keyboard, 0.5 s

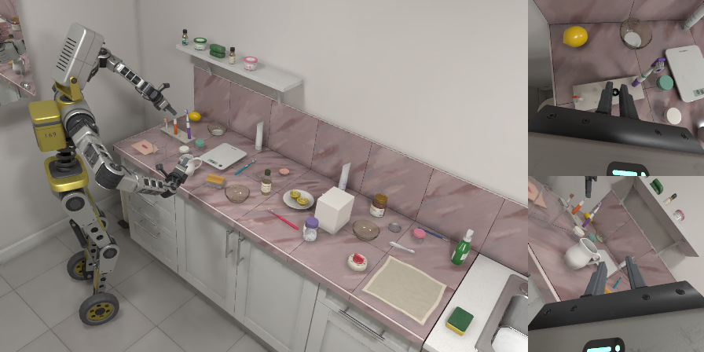R -276 1155 1716, 19 0 98, 42 -90 -9, 34. L -408 1164 2226, 58 75 32, 48 0 -88, 13. Base. Camera 1325, 4 57 82, 100 -8 0

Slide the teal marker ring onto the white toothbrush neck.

L> d4 f19 w2 x13
